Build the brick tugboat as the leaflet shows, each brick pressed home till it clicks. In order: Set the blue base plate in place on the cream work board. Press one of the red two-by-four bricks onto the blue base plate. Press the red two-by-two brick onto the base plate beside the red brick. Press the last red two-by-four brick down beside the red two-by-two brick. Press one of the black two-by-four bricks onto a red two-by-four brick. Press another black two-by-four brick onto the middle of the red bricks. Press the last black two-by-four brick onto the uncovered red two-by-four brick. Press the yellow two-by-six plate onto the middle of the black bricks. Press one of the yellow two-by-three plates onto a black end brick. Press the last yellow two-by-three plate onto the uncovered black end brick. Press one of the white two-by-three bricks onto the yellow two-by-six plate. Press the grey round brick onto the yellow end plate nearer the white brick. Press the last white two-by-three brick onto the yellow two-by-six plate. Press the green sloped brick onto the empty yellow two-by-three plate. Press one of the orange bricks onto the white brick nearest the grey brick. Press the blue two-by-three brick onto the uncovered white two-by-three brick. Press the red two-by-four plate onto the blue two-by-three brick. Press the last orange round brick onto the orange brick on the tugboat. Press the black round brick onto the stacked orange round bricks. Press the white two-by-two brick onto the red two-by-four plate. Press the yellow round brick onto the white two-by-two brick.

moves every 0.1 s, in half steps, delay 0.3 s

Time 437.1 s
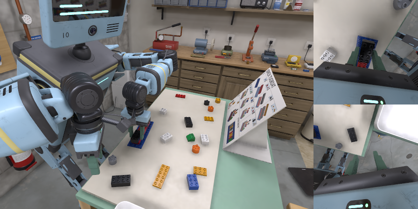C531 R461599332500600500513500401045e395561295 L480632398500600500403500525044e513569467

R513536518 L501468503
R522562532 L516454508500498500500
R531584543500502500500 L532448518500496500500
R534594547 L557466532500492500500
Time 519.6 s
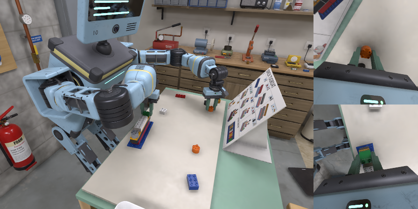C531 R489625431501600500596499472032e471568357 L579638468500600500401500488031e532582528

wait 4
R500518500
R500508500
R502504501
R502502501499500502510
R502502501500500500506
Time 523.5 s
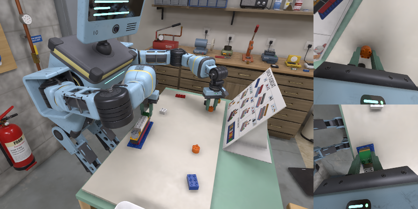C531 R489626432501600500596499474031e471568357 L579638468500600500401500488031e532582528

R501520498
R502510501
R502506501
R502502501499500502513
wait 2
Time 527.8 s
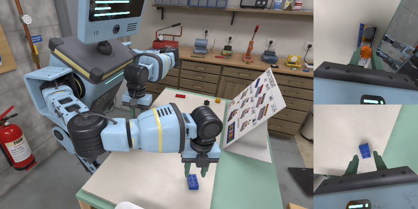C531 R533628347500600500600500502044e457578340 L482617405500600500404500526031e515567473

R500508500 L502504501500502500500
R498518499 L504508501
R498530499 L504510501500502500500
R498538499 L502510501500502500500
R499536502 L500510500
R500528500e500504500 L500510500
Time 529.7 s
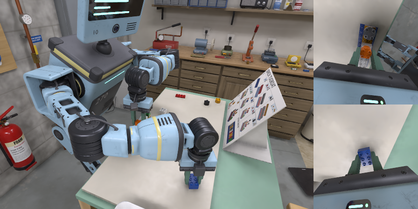C531 R533638348500600500600500502031e456582340 L482620405500600500404500528031e516569474

R504502495
hold
hold
hold
L502520501
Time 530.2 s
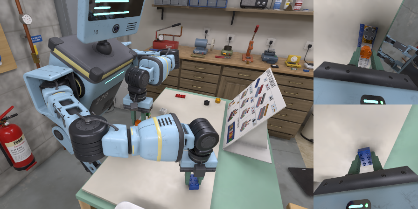C531 R533638347500600500600500502031e457582340 L482620405500600500404500528031e516569474

L500510500
L500504500
L500502500500500500514
hold
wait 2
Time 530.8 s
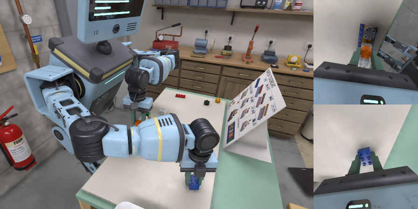C531 R533638347500600500600500502031e457582340 L482620405500600500404500528032e516569474

L502496501
L503484503500502500500
R500498500 L505474508500504500500
R497484501 L517472530500512500500
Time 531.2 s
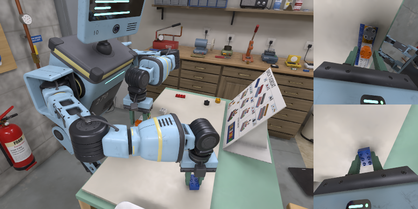C531 R533638347500600500600500502031e457582340 L482620405500600500404500528045e516569474

R495468507 L530478552500522500500
R483456528500504500500 L542492571500530500500
R469454548499506502500 L547506581502534501500
R456460567499508502500 L550512585502536501500
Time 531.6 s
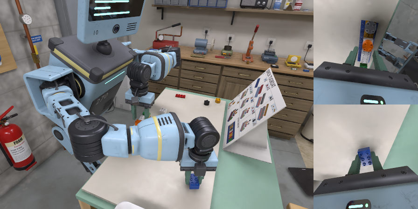C531 R533635347500600500600500502031e456580339 L486615411500600499407500537045e520566480

R447470580500508500500 L550512585500536500500e535510590
R442476587502510501500 L550512585500536500500
R442476587502510501500 L550512583502536501500
R444476588500510500500 L550512583502538501500
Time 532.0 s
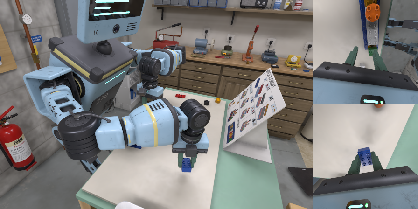C531 R524626361501600499600499497031e451576336 L496617429500600499420500560045e528569499

R444476588501510503500e499482502 L550512585500538500500
R444476588501510503500e504478506 L550512585500536500500
R443476590500510500500e511478510 L550512585502536501500
R443476590500510500500e514476514 L550512585502536501500
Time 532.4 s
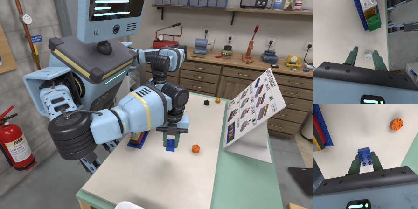C531 R511621380500600500599500489031e449573335 L506619448500600499440500580045e532574520

R444476588501510503500 L550512585500536500500
R444476588501510503500 L550512583501536498500
R445478586500510500500 L550512585501536498500
R450486577502508501500 L550512583500536500500e467512590
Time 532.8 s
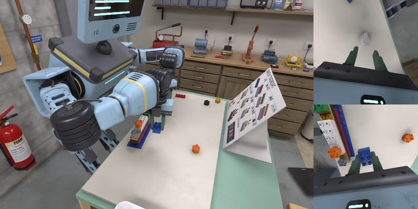C531 R498615399500600500598500482031e453568338 L517622467499600499463500593045e530578542

R459494566502508501500 L550512583502538501500e463504582
R475502540 L549512582502538501500
R489506517 L549512582500536500500
R496506505 L549512582500536500500
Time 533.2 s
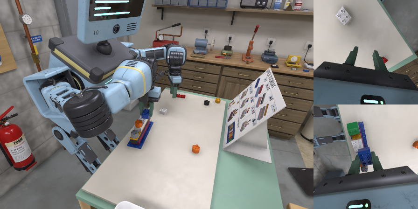C531 R487612416500600500597500475031e459563345 L527625485500600500490500599045e522581561

L548510578501534498500
L537508561501526498500
L524506539500518500500
L510504519502510501500
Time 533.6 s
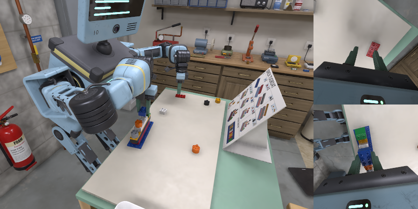C531 R486613418500600500597500475031e460563346 L537627503500600500517500599045e513583575

hold
L500500500
hold
hold
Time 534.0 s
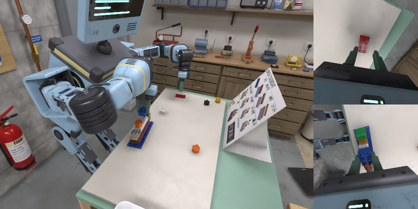C531 R486613418500600500597500475031e460563346 L540628509499600500525500597045e510584578

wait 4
R499500502
hold
hold
hold
R497512501500502500500 L500506496
R497524501 L497516490500498500500
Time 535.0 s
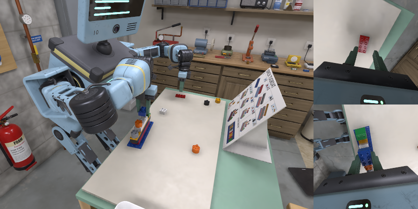C531 R486613418500600500597500475031e460563346 L540628509500600500525500597045e510584578

R499528502500502500500 L495528490
R499524502 L495538492
R500518500 L498540495498498499500
R500514500 L499534497
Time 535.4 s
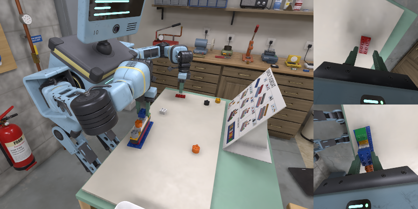C531 R485617418500600500596500474031e461565346 L540631507500600500524500597045e511585577

R497508501 L500522500500500500500
R495504502 L500512500500502500460
R496504499 L500504500500500500460
R501506496 L500500500500500500460
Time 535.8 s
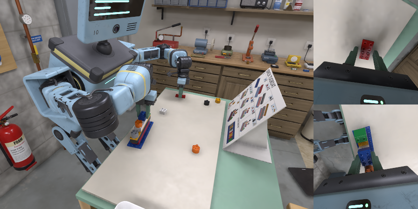C531 R485619418500600500596500473031e461567346 L540638507500600500523500597045e511587577

R501514496
R501524498e501508498
R500532500e501508498
R500538500 Le499496502
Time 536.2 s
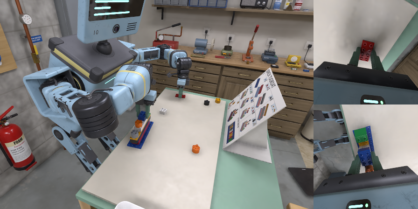C531 R485619418500600500596500473031e461567346 L539639507500600500524500597031e511587578

R500532500
hold
hold
hold
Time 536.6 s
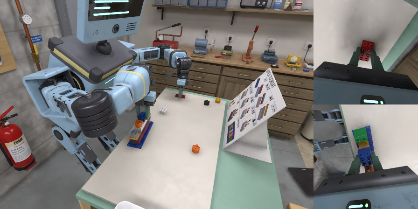C531 R485621418501600500596499473031e461566346 L539638507500600500524500597031e511586577

hold
hold
hold
L504500500
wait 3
R500520500 L503502499
R500510500
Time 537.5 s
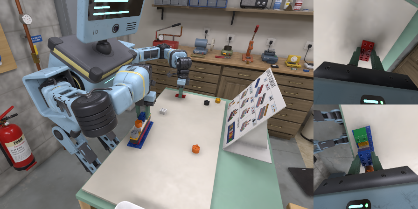C531 R485621418501600500596499473031e461566346 L540639507500600500524500597031e511586577

R500506500
R500502500501500503513
hold
hold
hold
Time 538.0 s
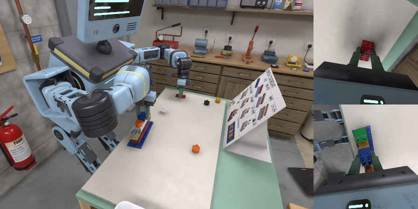C531 R485621418500600500596500473032e461566346 L540639507500600500524500597031e511587577

R500496500 L500498500
R500482500 L498484499500498500500
R500464500 L496468494500496500500
R503440499 L486458475500488500500
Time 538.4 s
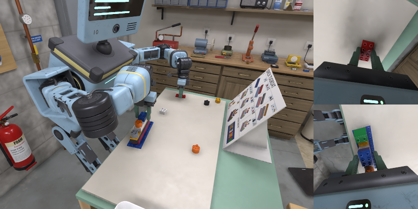C531 R485621418499600500596501473044e461566346 L540639507500600500524500597031e511586577

R510424495500498500500 L471458457500478500500
R530436481500490500500 L460468440500470500500
R554462469500482500500 L456478430500464500500e538488450
R575488459500476500500e504510501 L452484427502462501500e539484440
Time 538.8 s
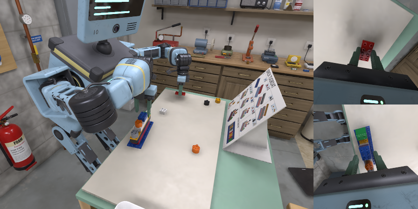C531 R486609418500600500597501474044e459561346 L537631502500600500514500599031e513584574

R585504455500472500500 L452484427500462500500
R588518454500472500500 L452482427500460500500
R588532454498472499500 L452484427499460502500
R588536454499472497500 L452482427497462501500
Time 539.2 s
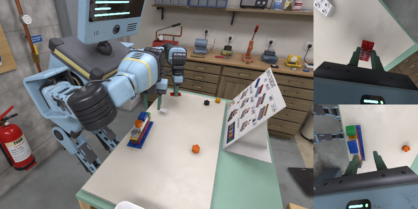C531 R501604410499600501600501491044e460562346 L527626486501600500487500599031e522581561

R588538454501472498500 L451482426498462499500
R586538453500472500500 L451482426500460500500e521478414
R586540453498472499500 L452482427500460500500e515470414
R585540455499472497500 L452484427499462502500
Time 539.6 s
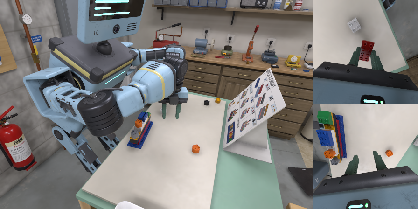C531 R520610400499600501599500511044e464569349 L517622470500600500459500591031e529579544

R579540459501474498500 L452484427499462502500
R563536468501480498500 L452482429500460500500
R542536479498486499500 L452482429498460499500
R521534489498492499500 L452482427498462499500
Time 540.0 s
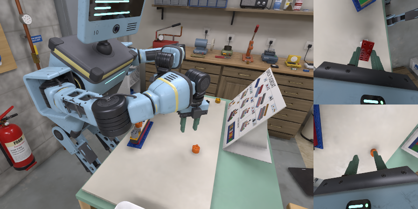C531 R538618391499600501595501531044e471574355 L507618453499600501435499576031e532573525

R507532498 L452482427500462500500
R502524501 L451482426500462500500
R500514500 L452484429498462499500e473472424
R500508500 L456488435498466499500e470472431
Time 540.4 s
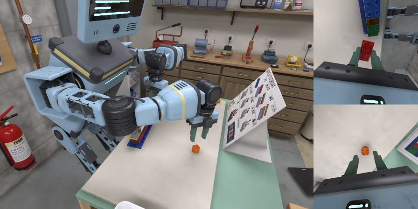C531 R543626388499600500593501538044e473577359 L497614437500600501415500553031e529568505

L463494446500470500500
L476502466500482500500
L491506484498492499500
hold
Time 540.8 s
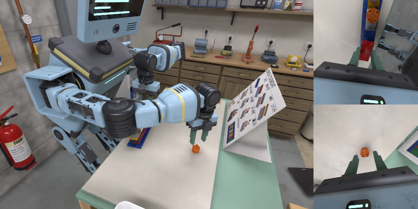C531 R543628388499600500593501538044e473578359 L487612423500600501405500530031e524563490

L500502500
hold
hold
hold
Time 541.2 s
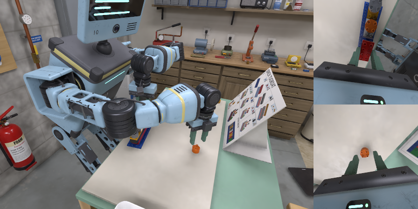C531 R544628388499600500593501538044e473578359 L486613421500600500404500527031e523563488

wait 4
L499500502
L497500501
hold
hold
hold
R499506497500504500500 L501504498500498500500
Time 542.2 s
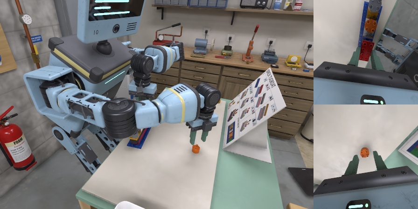C531 R543628388499600500593500538044e473578359 L486613421500600500404500527031e523563488

R498514493501506498500 L501508498500494500500
R496526492501506498500 L501510498
R496534492500506500500 L500510500500498500500
R497538497 L500512500
R500532500 L500512500
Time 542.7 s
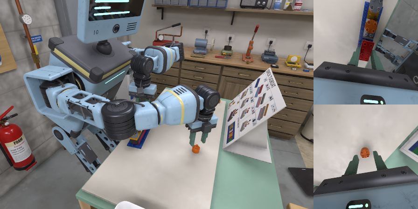C531 R543631387500600500594500535044e472580357 L486614421500600500403500524031e523564488

R500520500 L504506500
R500510500500500500460
R500504500500500500460 L501502498
R502502501500500500460 L494504498
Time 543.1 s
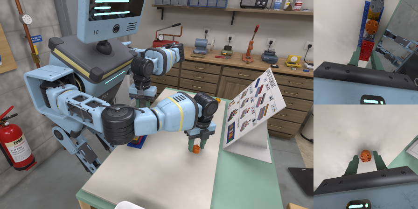C531 R543637386500600500594500533044e472583357 L486615421500600500403500524031e523565488

R500500500500500500490 L496512499
R500500500500500500490 L500522500
R500500500500500500490 L500528500
L500530500
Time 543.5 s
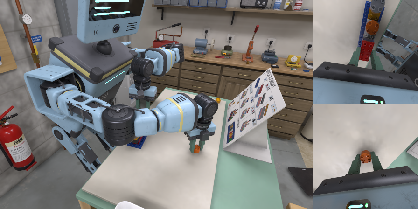C531 R543638386500600500594500533030e472583357 L486616420501600500403501524031e523565487

R501502498 L500532500
hold
hold
hold
hold
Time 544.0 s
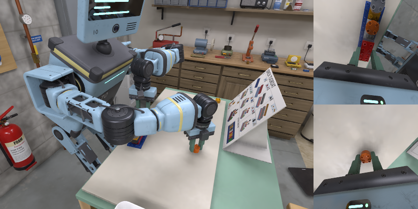C531 R543638387500600500594500533030e472583357 L486617420501600499403501524031e523565488

hold
hold
R504502495
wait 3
L500520500
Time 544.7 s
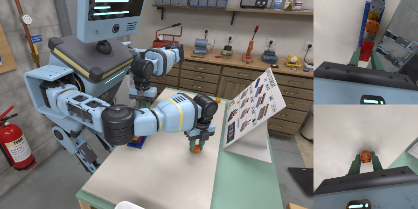C531 R543638386500600500594500533030e472583357 L486617420501600499403501524031e523566488

L500508500
L500504500
L500502500502498501513
hold
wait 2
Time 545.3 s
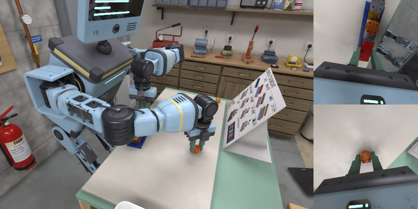C531 R543638386500600500594500533030e472583357 L486617420501600499403501524033e523565488

L502496501
L502482501
L505468504
L522460515500496500500
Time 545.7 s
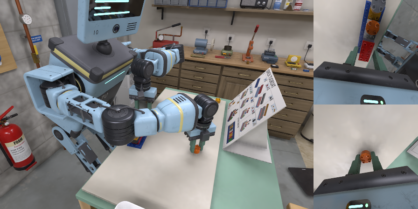C531 R543638386500600500594500533030e472583357 L486617420501600500403501523044e523565488

L545462529500492500500
L569478545500486500500
L582498556500484500500
L587512560502484501500
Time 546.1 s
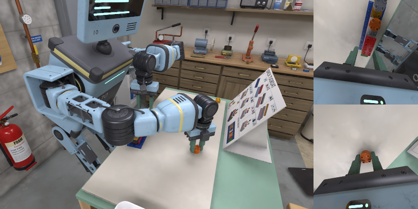C531 R543638386500600500594500533030e472583357 L491609424501600500402501520044e524562493

L587518558500484500500
L587520558500482500500
R500498500 L587520558500482500500
R497484501 L587522558500482500500e506516570
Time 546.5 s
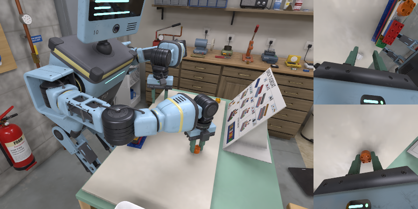C531 R543638386500600500594500533030e472583357 L509610437500600500400500508044e530565510

R492466504500502500500e494476493 L587522558500484500500e504514570
R469452510500510500500 L585520557500484500500e500514562
R442446517500518500500 L585520557500484500500
R418454525500522500500 L585522557500484500500
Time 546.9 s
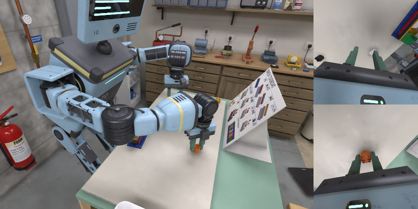C531 R542634386500600500595500532030e472581356 L528615450500600500400500495044e531569526

R404462528500526500500 L587522558501482498500
R399466531499528502500 L587522558501482498500
R398466533501530503500 L587520558500484500500
R398466533501530503500 L585522557500484500500
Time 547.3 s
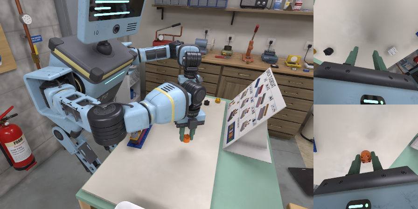C531 R526624391501600500599499517030e464576347 L546619463500600499402500483044e530573538

R399466531500530500500e463472473 L585522557500482500500
R399466531500528500500e463470478 L582522556500484500500
R401468531502528501500e468474482 L575520551501486498500e500506506
R408474530501526503500e475478487 L555518535501490498500e499498504
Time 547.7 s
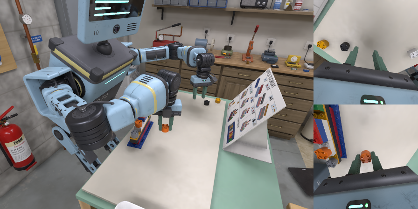C531 R504617398501600499600499495030e455571340 L565624476499600499405499470044e529577544

R423480525501522503500e479478492 L532510518501494498500e501502496
R451494516499514502500 L512506507e501504498
R478502507500508500500
L500498500
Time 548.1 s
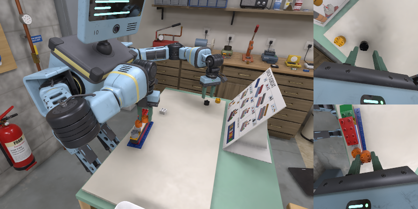C531 R485611403500600500597500477030e449566336 L577628485500600500407500463044e529578544

hold
hold
hold
hold
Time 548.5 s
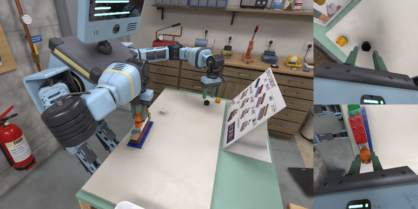C531 R482611404500600500596500473030e448565336 L577628485500600500407500462044e529578544

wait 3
R499500502
hold
R499500502
hold
hold
R499504502 L500508500500498500500
R497508501 L498518499
R497510501500498500500 L498532499
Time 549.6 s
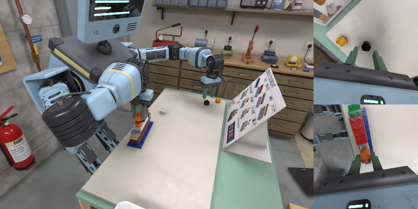C531 R482612405500600500596500473030e449565336 L577628485500600500407500462044e529578544

R500510500 L501538498
R500512500 L500538500
R500512500 L500530500
R497506501 L500518500
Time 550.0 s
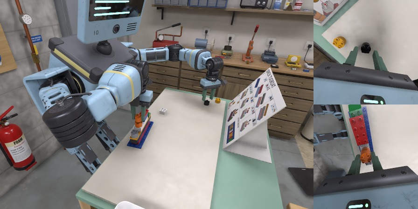C531 R481613405500600500597500474030e449566336 L577634485500600500408500462044e529580545

R495502502 L500508500500498500460
R498502499 L500502500500498500460
R501504496 L500502500500500500460
R501512496 L500500500
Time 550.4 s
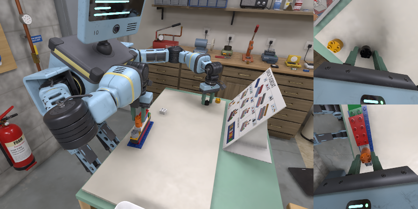C531 R481615405501600500597499474030e449567336 L577638485500600500408500461040e529582545

R498522499
R498528499
R497530501
R498532499
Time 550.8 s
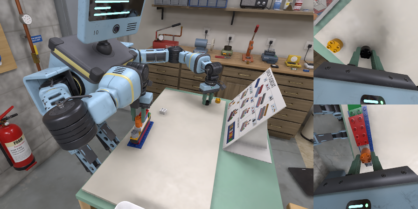C531 R481615405501600500597499474030e449568336 L577638485500600500408500461031e529582545

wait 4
L503500497
hold
hold
hold
